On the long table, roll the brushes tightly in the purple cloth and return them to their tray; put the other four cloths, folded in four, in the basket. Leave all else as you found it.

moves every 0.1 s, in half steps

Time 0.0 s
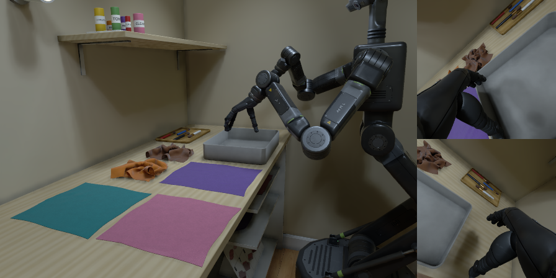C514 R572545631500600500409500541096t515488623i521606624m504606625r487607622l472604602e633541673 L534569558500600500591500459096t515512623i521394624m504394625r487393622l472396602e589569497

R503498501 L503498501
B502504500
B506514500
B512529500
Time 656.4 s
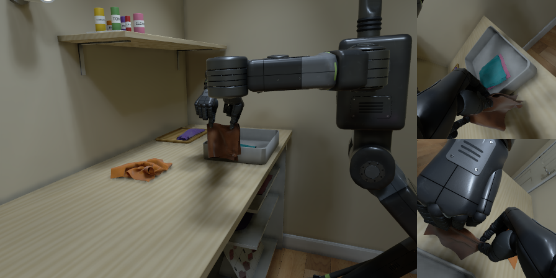C514 R502561542502600500463500407000t515533625i518547624m506545563r490543556l478542551e578507597 L522561534480598507463500407000t514457625i516442626m506455563r490457556l478459551e512511432

R523516553 L525516552
R523516553e529508527 L523518553
R522516551e528506525 L522518551
R524518551e530510524 L525518552
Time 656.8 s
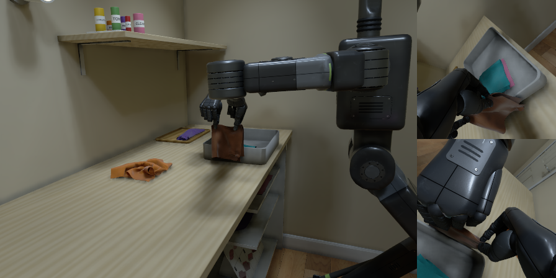C514 R506565553502600500463500407000t515533625i518547624m506545563r490543556l478542551e584509603 L527565545480598507463499407000t514457625i516442626m506455563r490457556l478459551e512514444

R524520551e527514521 L525518552502500499500
R522520551e526512519 L524518551
R521520550 L523522549
R521520548 L521522548
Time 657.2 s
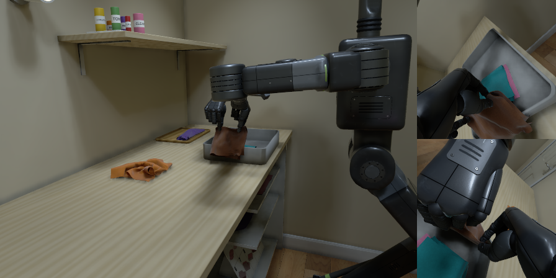C514 R511569564502600500463500407000t515533625i518547624m506545563r490543556l478542551e590512607 L531569556481598508463500407000t514457625i516442626m506455563r490457556l478459551e514516455

R520522546 L520522546
R519522544 L521522543e516512547
R518524542 L521522543e518510547
R517524540 L519524540e518514542
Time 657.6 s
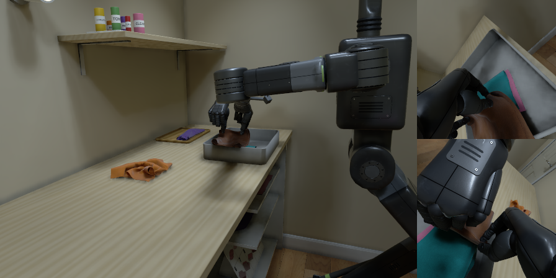C514 R514574573502600500463500407000t515533625i518547624m506545563r490543556l478542551e594515610 L535574566481598508463500407000t514457625i516442626m506455563r490457556l478459551e517519465

R518524536 L518526536e517516540
R517524534 L517524534
R514522533 L516522532
R514522531 L514522531e522528532
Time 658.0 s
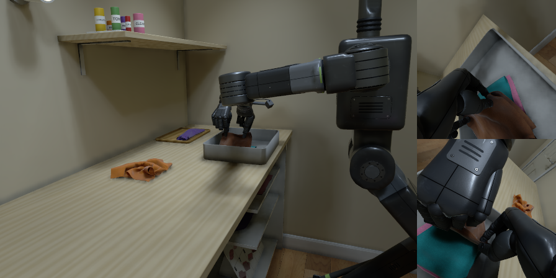C514 R517580581502600500463500407000t515533625i518547624m506545563r490543556l478542551e598517612 L538580574481598508463500407000t514457625i516442626m506455563r490457556l478459551e521522472

R513522529 L515524529e525540528
R512522528 L514524527e525536528
R513524525 L513524525
R512524523 L512522523
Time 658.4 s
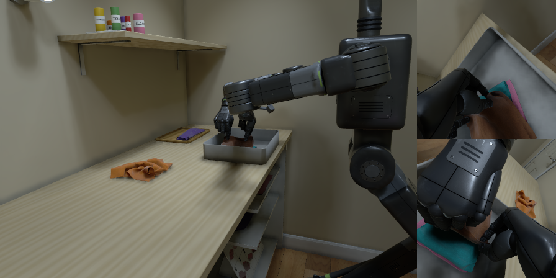C514 R520585587502600499463500407000t515533625i518547624m506545563r490543556l478542551e600520612 L541585580481598508463500407000t514457625i516442626m506455563r490457556l478459551e526529478

R510522524 L511522521
R511520521 L511520521
R508512514 L506512513
hold
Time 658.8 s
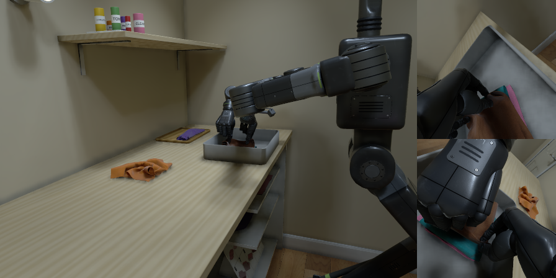C514 R522589591502600499463500407000t515533625i518547624m506545563r490543556l478542551e601522613 L542589584481598508463500407000t514457625i516442626m506455563r490457556l478459551e530531482

L501498497
hold
hold
hold
hold
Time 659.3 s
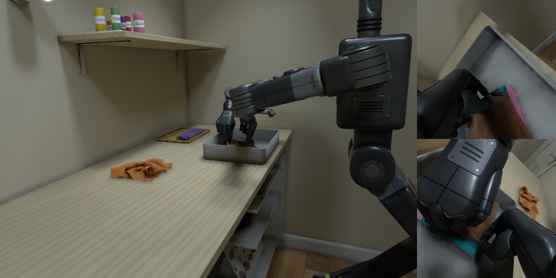C514 R522590592502600500463500407000t515533625i518547624m506545563r490543556l478542551e601522613 L542590584481598508463500407000t514457625i516442626m506455563r490457556l478459551e530531482

R500498496 L502496495
R499498494
hold
hold
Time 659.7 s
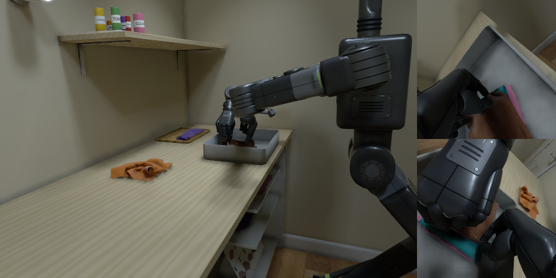C514 R522590591502600500463500407000t515533625i518547624m506545563r490543556l478542551e601522613 L542589584481598508463500407000t514457625i516442626m506455563r490457556l478459551e529531482

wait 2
R501498502t503528489i504477487m500500501r500500501 L502498499t504473488i505527488m500500501r500500501
R502498504t502512496i501496497m500499505r501498503l500499501 L503500503t502493496i502510495m500499503r500501502l500501501
R505500507t500493499i498519501m500501507r500498505l500499504 L505500507t501516499i500491499m500501506r500502505l501502506
R507500510t500486500i498520501m500499509r500498508l501498505 L508500509t501522500i499484500m500502509r500502508l501502505
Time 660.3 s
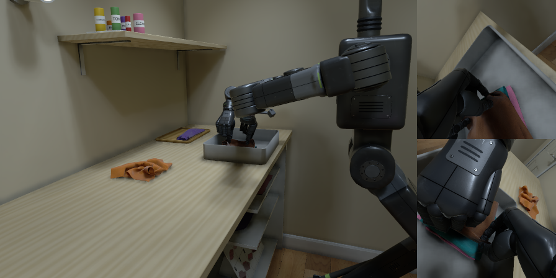C514 R522590592502600500463500407000t515534624i517551624m506544567r490541559l478541553e601522613 L543590585481598508463500407000t515460624i517442625m506455566r490458558l478460553e530531483

R508498514t499483500i497527500m500498505 L507498512t500525499i498481500m500501507l500501503
R508496514t500490500i499515500m500499504r500500504 L506498515t500513499i499490500m500500505r500501505l500500502
R508496514t500497500i499506500r500500502l500500502e503494503 L506496515t500504500r500500502
R508498514 L508496514i500501500l501500502
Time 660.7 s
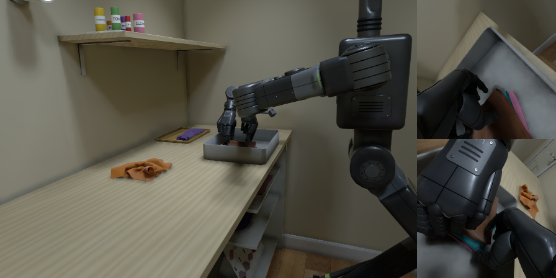C514 R523590596502600500463500407026t515518624i515576625m506543574r490540565l479540557e602522613 L544590588481598508463500407026t515482624i515425625m506456574r490460566l478461557e533532486

R507496517l500500502 L509496516
R510494518i500499500 L511494519l500500502
R511488519 L510488518
R509480516l501500501 L509480516l500500501
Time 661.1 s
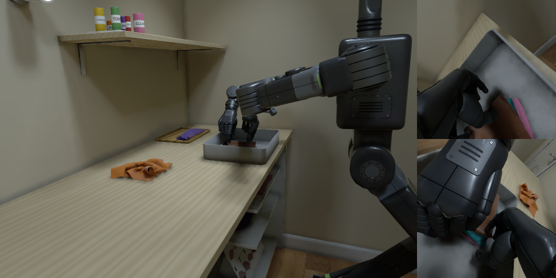C514 R525589600502600499463500407025t515519624i515575625m506543574r490540566l478540559e603522614 L546589592481598508463500407025t515481625i515426625m507456574r490460566l478461559e536531490

R505462511 L505462511
R503444503 L503446503
R499430492 L499430492e484460498
R497430482e502466504 L495430483e478458490
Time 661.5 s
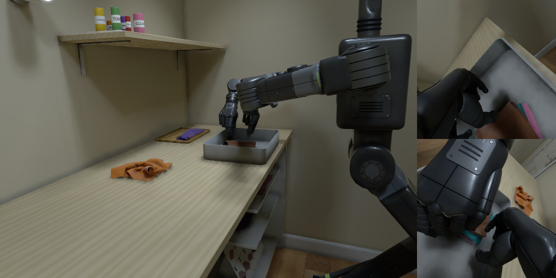C514 R526580601502600500463500407025t515519624i515575625m506543574r490540566l479540559e605518615 L546580594481598508463500407025t515481625i515426625m507456574r490460566l478461560e535526491

R495450485 L495450485
hold
hold
hold
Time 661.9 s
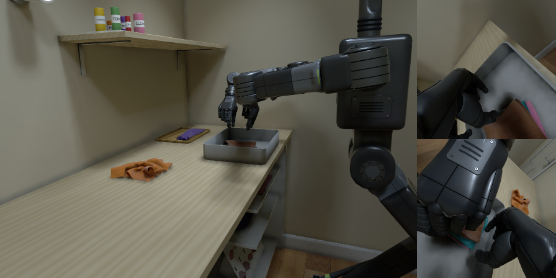C514 R525574599502600500463500407025t515519624i515575625m506543574r490540566l479540559e605514616 L546574592481598508463500407025t515481625i515426625m507456574r490460566l478461560e533522490

hold
R494490502500508500500t500504500i500496500 L489490474499496498500t500496500i500504501
R488482507500516500500t501507499i501493499r500500499 L477482451499490498500
R483480512500520500500t500501500i500498500r500501500 L467476440498486496500t500496499i500502500
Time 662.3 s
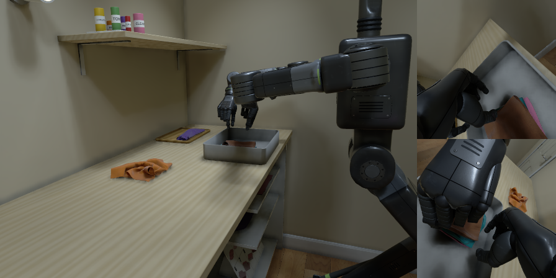C514 R524573601502600499458500409020t515522624i515571625m506543574r490540566l479540559e605514616 L544572588481598507466500406021t515478625i515428626m507456574r490460566l478461560e529522485

R482482510500522500500t500502500i500497500 L467476440500486496500t500498500i500502500
R484484509500522500500t500511498i501489498m500500498r500500498l500500498 L464478442500484496500
R487486506500522500500t500500501i500499500m500500501r500499500l500499500 L460480439498482494500i500501500
R487488501500524500500t500498501m500500501r500500501 L456484438498478494500e470486445
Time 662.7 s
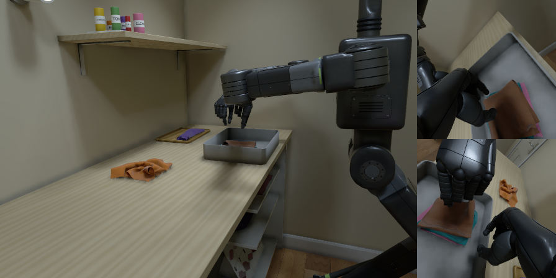C514 R520570603502600499445500417010t515529623i516564624m506543573r490540565l479539558e606513616 L536568576484599505477501403019t515477625i515430626m507456574r490460566l478461560e522520474

R486490497500526500500i499506501r500500501 L451486438499474494500e472488440
R487492495500526500500 L449488442501472493500e476492445
R486494493498526501500 L448492444500470491500
R485494491497528499500 L445496448499468492500
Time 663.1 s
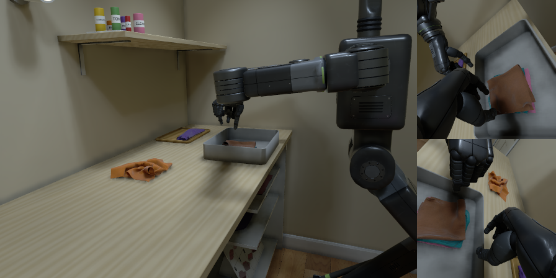C514 R517569602502600498430500428018t515524625i515570625m506543574r490540566l479539559e607512616 L526566564488599502496502400019t515477625i515430626m507456574r490460566l478461560e516518462

R483494492497530499500 L443498448499466494500
R484494489499530498500 L443498448501466493500
R484496489500530500500e503484501 L439498446501466493500
R482494484498530501500 L437498445500464491500
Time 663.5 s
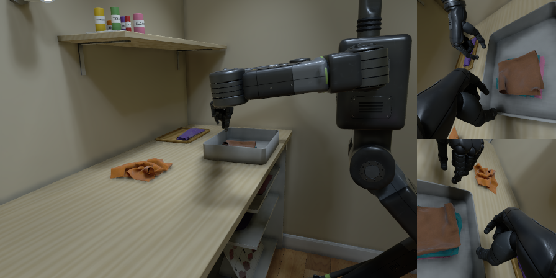C514 R514568601503600496418500442018t515524625i515570625m506543574r490540566l479539559e608510617 L516566556493600501517502401019t515477625i515430626m507456574r490460566l478461560e514519452

R480496480497532499500 L433498442500462491500
R481498476497534499500 L431502441501462493500e495500452
R479498472499534498500 L423504438502462495500e496498450
R478498464499534498500 L419508435504464494500e498502451
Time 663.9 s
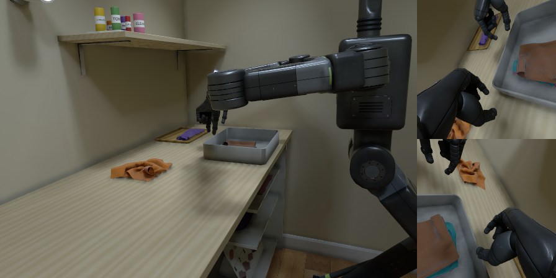C514 R509568597502600494406500466018t515524625i515570625m506543574r490540566l479539559e607507616 L499567542499600500546501411019t515477625i515430626m507456574r490460566l478461560e513519441

R475500457500532500500 L416510436504466494500
R472502447498532501500 L416514436503468497500
R474502444498530501500 L423516442501472497500
R483500460498520501500 L450508461502482499500
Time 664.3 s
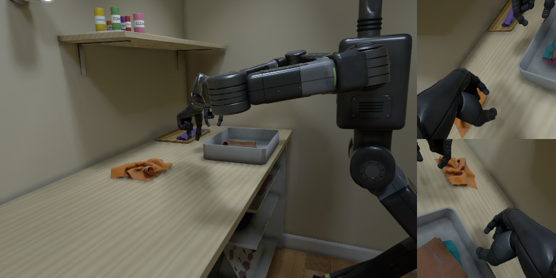C514 R504569587501600493401500487018t515524625i515570625m506543574r490540566l479539559e601502614 L483570530502600502565500424019t515477625i515430626m507456574r490460566l478461560e513521432

R494498481 L482500484502492499500
L501498497
hold
hold
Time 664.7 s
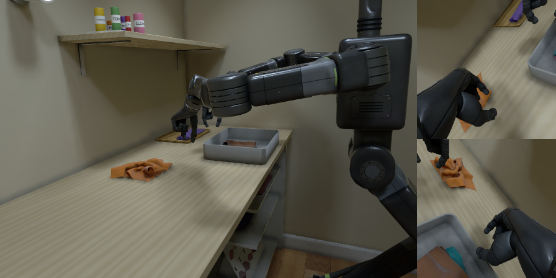C514 R503569585501600492400500490018t515524625i515570625m506543574r490540566l479539559e600502613 L480570528503600503567501426019t515477625i515430626m507456574r490460566l478461560e513521431

hold
R486502469500512500500e477488486 L470504476500490500500
R474506439498524501500e456482473 L440510456502478499500
R468506420498528501500e440482463 L423514442503472497500
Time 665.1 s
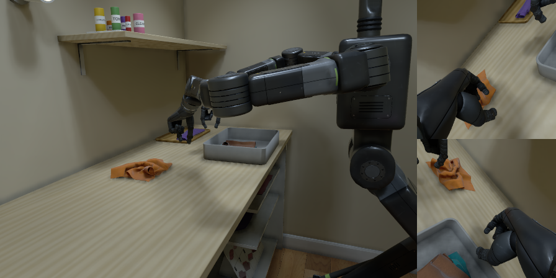C514 R501570582500600492400500496018t515524625i515570625m506543574r490540566l479539559e596500611 L476571526502600503570501429019t515477625i515430626m507456574r490460566l478461560e513522429

R470506426500528500500 L426514445503474497500
R472504431500526500500 L431512447504474498500
R474506435498526501500 L435514452504476498500e501500493
R476506439498526501500 L440516456502478499500
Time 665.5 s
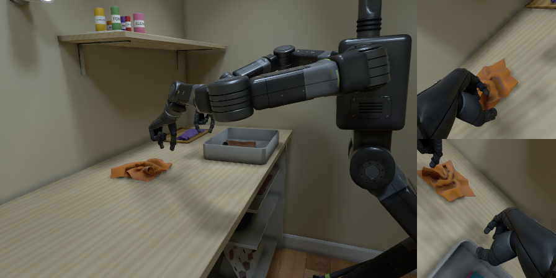C514 R494572565498600491401500517018t515524625i515570625m506543574r490540566l479539559e585499603 L460575514504600507584500445019t515477625i515430626m507456574r490460566l478461560e514523426

R476504440498524501500 L442516457502480499500
R477506442498522501500 L448522460501482497500
R476504445498522501500 L448524461501482497500
R477504447500520500500e457504451 L454528465502484499500
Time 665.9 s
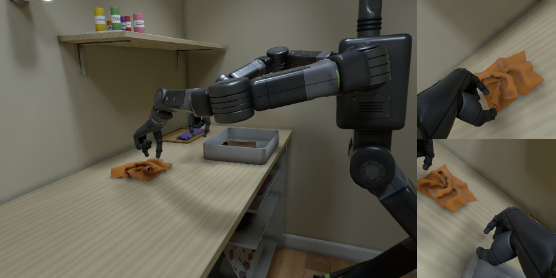C514 R488573554496599491405500533018t515524625i515570625m506543574r490540566l479539559e576501594 L448580505505600508590499457019t515477625i515430626m507456574r490460566l478461560e514524427

R481504451500518500500e459502450 L459528470502488499500
R489502470500512500500 L476518480502492499500
R497498488
hold
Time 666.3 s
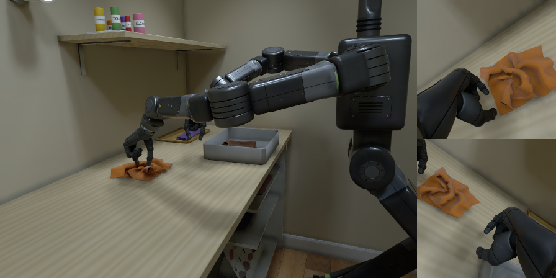C514 R485574547496600491409500541018t515524625i515570625m506543574r490540566l479539559e570501588 L442584501506599510593499462019t515477625i515430626m507456574r490460566l478461560e514526428

L503496503
hold
R503498501
hold
hold
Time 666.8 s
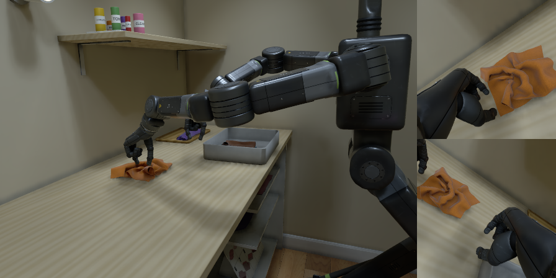C514 R485574547496599491409500541018t515524625i515570625m506543574r490540566l479539559e570501588 L442584501505599510593499462019t515477625i515430626m507456574r490460566l478461560e514526428

R503498503 L503496503
R504498505
hold
hold
hold
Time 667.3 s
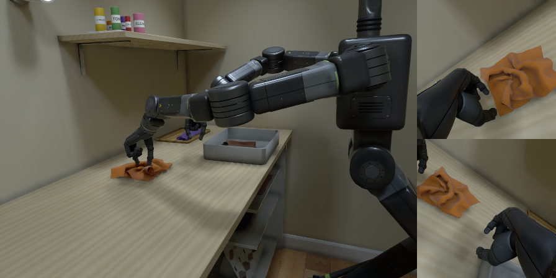C514 R486574547496599491409500541018t515524625i515570625m506543574r490540566l479539559e571501588 L442584501505599510593499462019t515477625i515430626m507456574r490460566l478461560e514526428

L503512501t500501500i500499500
L500526500
L500536500
L498534501
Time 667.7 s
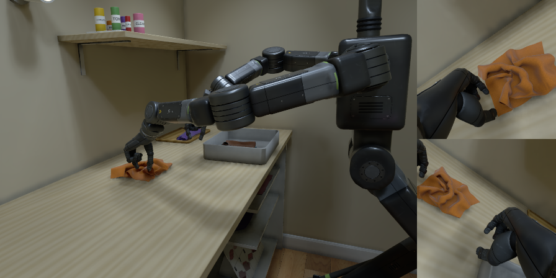C514 R486574547496599491409500541018t515524625i515570625m506543574r490540566l479539559e571501588 L442589502505599510593499462020t515477625i515429626m507456574r490460566l478461560e515529430

L501536502
L503536501
L505532502
L504524505
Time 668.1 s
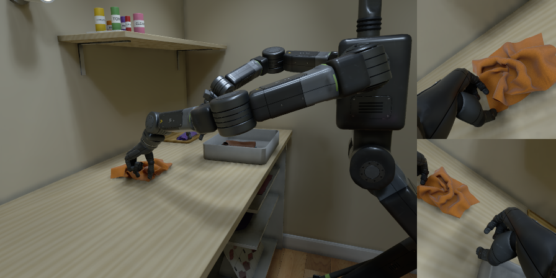C514 R486574547496599491409500541018t515524625i515570625m506543574r490540566l479539559e571501588 L442596502505599510593499462020t515477625i515429626m507456574r490460566l478461560e516532432

L503516503
L503514501
hold
hold
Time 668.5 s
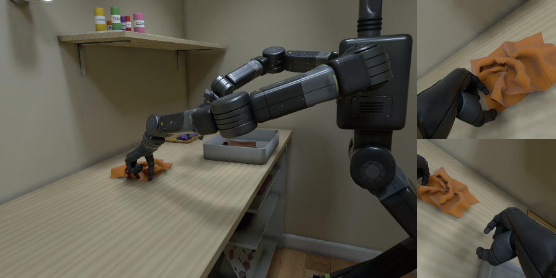C514 R486574547496599491409500541018t515524625i515570625m506543574r490540566l479539559e571501588 L441598502505599510593500462020t515478625i515430625m507456574r490460566l478461560e516534433

hold
Li499498500
Lt500496500i499502500
Lt500494500i500504500
Lt500494500
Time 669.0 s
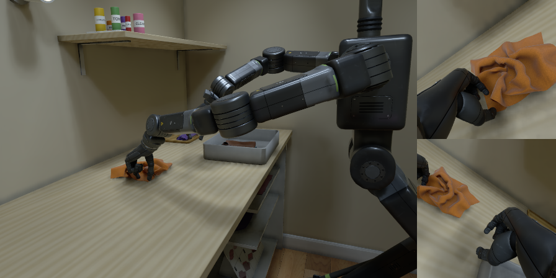C514 R486574547496599491409500541018t515524625i515570625m506543574r490540566l479539559e571501588 L441598502505599510593500462016t515474625i515431625m507456574r490460566l478461560e516534433

Lt500494500i500505500
Lt500494500i500505500
Lt500494500i500505500
Lt500494500i501506500
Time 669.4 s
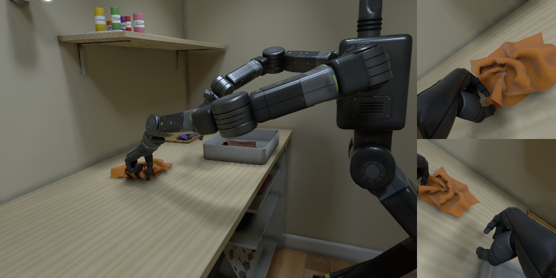C514 R486574547496599491409500541018t515524625i515570625m506543574r490540566l479539559e571501588 L441598502505599510593500462009t515469625i515435626m507456574r490460566l478461560e516534433

Lt500494500i501506500
Lt500494500i501506500
Lt500493499i501506499
Lt500493499i501507499
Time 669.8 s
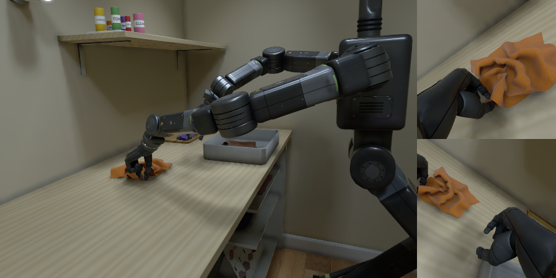C514 R486574547496599491409500541018t515524625i515570625m506543574r490540566l479539559e571501588 L441598502505599510593500463000t515461625i516442625m507456574r490460566l478461560e516534433

L506508498t499493500i500506500
Lt500494500
Lt500494499i501506499
Lt500494499i501508499
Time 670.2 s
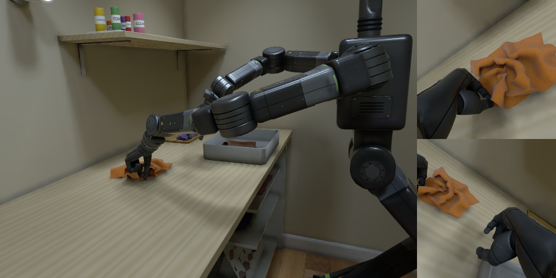C514 R486574547496599491409500541018t515524625i515570625m506543574r490540566l479539559e571501588 L441598502505599510593500462000t515458626i516444627m507456574r490460566l478461560e516534433

Lt501492497i502509497
Lt502479492i504521492m500500497r500500498l501500498
Lt503468486i505529486r500500497
Lt504465485i506530484m500500497r500500497l501499497
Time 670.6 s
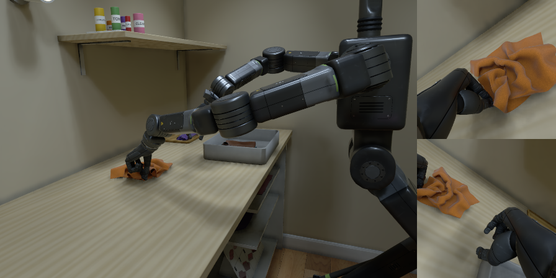C514 R486574547496599491409500541018t515524625i515570625m506543574r490540566l479539559e571501588 L441598503505599510593499462000t514458625i517450625m507456572r490460564l479461558e516534433

Li506529484m500500497r500500497
L505508496498500501500m500500497r500500497l501500498
Lm500500497r500500497l500500498
Lm500500497r500500497l500500498
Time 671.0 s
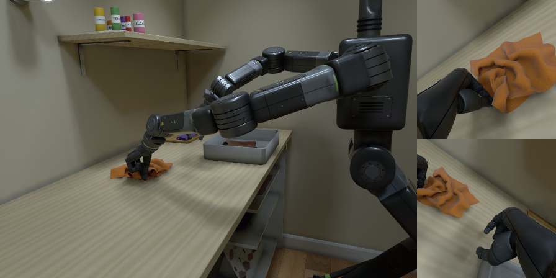C514 R486574547496599491409500541018t515524625i515570625m506543574r490540566l479539559e571501588 L442598503504599510593500462000t513457625i517450625m506455569r490460561l479460555e516534433

Lm500500497l500500498
Lm500500497r500499497l500499498
Lm500500497l500499498
L503502492m500500497l500499498
L506492484m500500497r500499499e497488484
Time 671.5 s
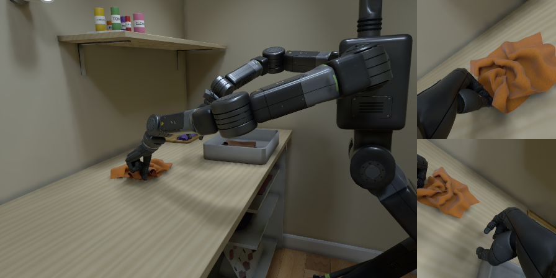C514 R486574547496599491409500541018t515524625i515570625m506543574r490540566l479539559e571501588 L442598503504599510593500462000t513457625i517449625m506455566r490459557l478459552e516534433

L510482478l500499499
L515474474m500500498r500499499
L520474472t507467485r499499499
L523476468
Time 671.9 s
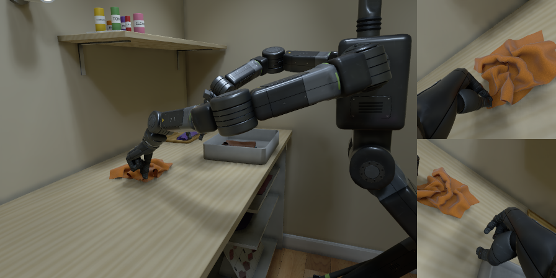C514 R486574547496599491409500541018t515524625i515570625m506543574r490540566l479539559e571501588 L444595498505599510593499462000t512456625i517450625m506454564r490458556l478458551e516531425

L526480465
L527482462r500499500
L528486459t504501499i499500500m500502503r500501503l501501503
L529486461m500502506r500502506l501502505
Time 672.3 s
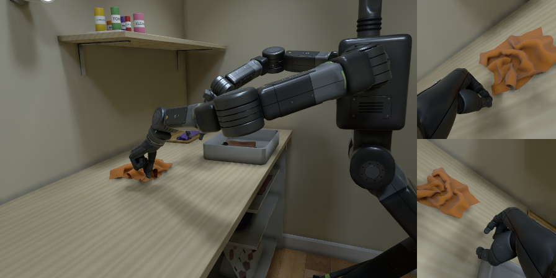C514 R486574547496599491409500541018t515524625i515570625m506543574r490540566l479539559e571501588 L449591490504599510593500463000t512457625i517449626m506455564r490458557l478458551e518529414

L528488464i500501500m500502507r500502507l501502506
L525488467t502488496i502511496m500500499r500499500l501500500
L524490470t502490497i502509497m500500497r500499497
L521490473t502494498i501504499
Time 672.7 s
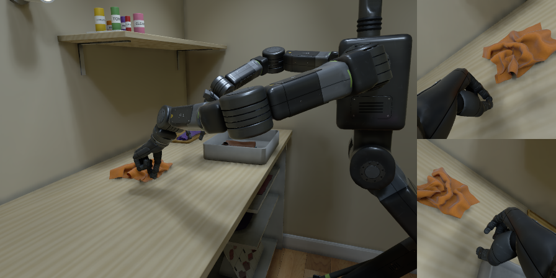C514 R486574547496599491409500541018t515524625i515570625m506543574r490540566l479539559e571501588 L454590482504599510593500463000t513459625i517449625m506456567r490458560l479459554e521528406

L517492479t502495498m500499499l500500499
Lm500500501r500500501l500500501
Lm500500502
hold
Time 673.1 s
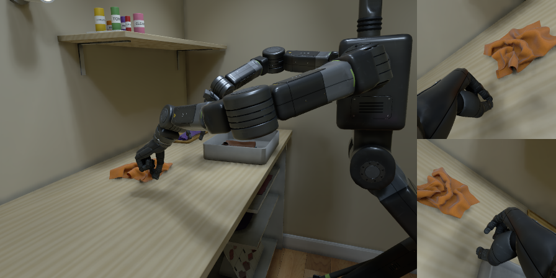C514 R486574547496599491409500541018t515524625i515570625m506543574r490540566l479539559e571501588 L456589480505599510593499462000t513459624i517449626m506456567r490458560l478459554e522527402

hold
L494494511500504500500i501503499
L486492523498510501500t501501499i500498500m500500501r500501502l500501501
L482490534498514501500t501511500i499487502m500500504r500502503l500500502
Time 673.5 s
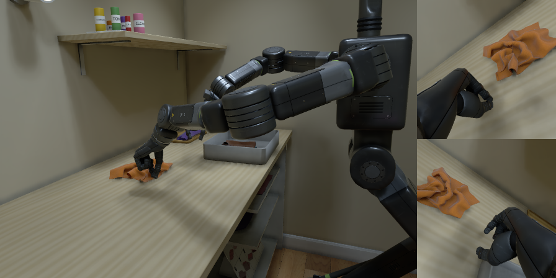C514 R486574547496599491409500541018t515524625i515570625m506543574r490540566l479539559e571501588 L454588482505599509592499460000t514460624i518450625m506456568r490459561l478460555e521527405

L481492537498514501500t501517499i499485500m500500506r500501505l500500502
L477490538498514501500t501515500i498480501r500500504l500500502e482494545
L474490542499516503500t500508500i498485499r500500502e482494549
L473494542501518502500i498493499r500500501l500500502
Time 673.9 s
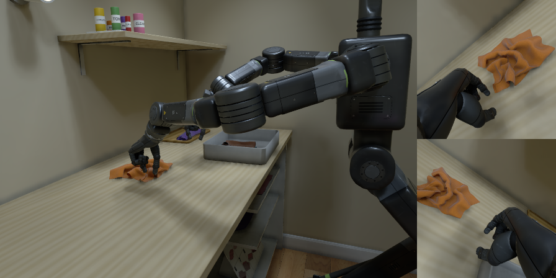C514 R486574547496599491409500541018t515524625i515570625m506543574r490540566l479539559e571501588 L449587489505600508587499450018t515476624i516430627m506456574r490460565l478460557e518527414

L474504542500518500500i499499499
L475508539500516500500l501500501
L478514536499514503500
L482516529499510503500l501501500
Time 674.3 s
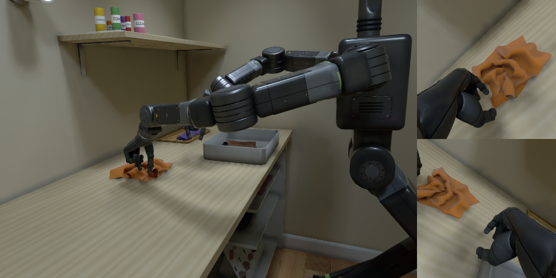C514 R486574547496599491409500541018t515524625i515570625m506543574r490540566l479539559e571501588 L444589497506600507580499440019t514477624i515429626m506456574r490460566l479460559e515528425

L487516525500510500500t501499500l500501501
L494522516
L499532507
L503532501
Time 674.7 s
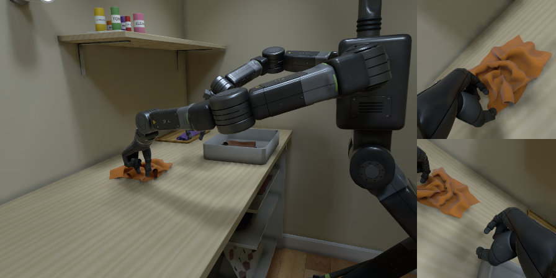C514 R486574547496599491409500541018t515524625i515570625m506543574r490540566l479539559e571501588 L441594501507600506577499437019t515476624i515429626m506456574r490460566l478461560e515531432

L503526501
L503516501
L505512502
hold
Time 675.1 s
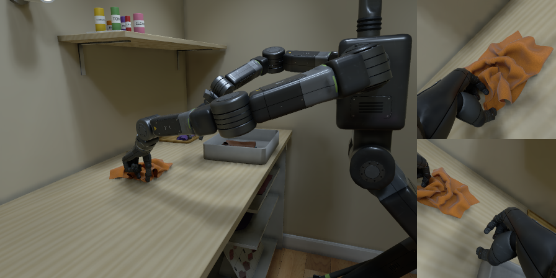C514 R486574547496599491409500541018t515524625i515570625m506543574r490540566l479539559e571501588 L441598501506600507578499437018t515476624i515430625m506456574r490460566l478461560e516534434

L504506500i500501500
L504506500
hold
Li500501500
Lt500496500i500505500
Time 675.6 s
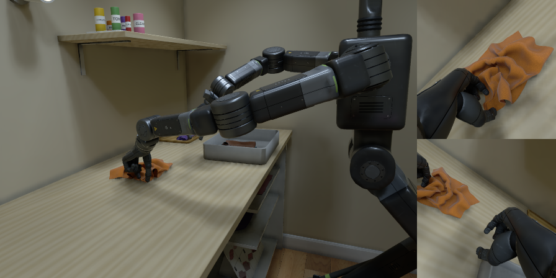C514 R486574547496599491409500541018t515524625i515570625m506543574r490540566l479539559e571501588 L441598501506600507578500437018t515476624i515431625m506456574r490460566l478461560e516534434

hold
Lt500496500
Lt500496500i501505500
Lt500496500i501505500
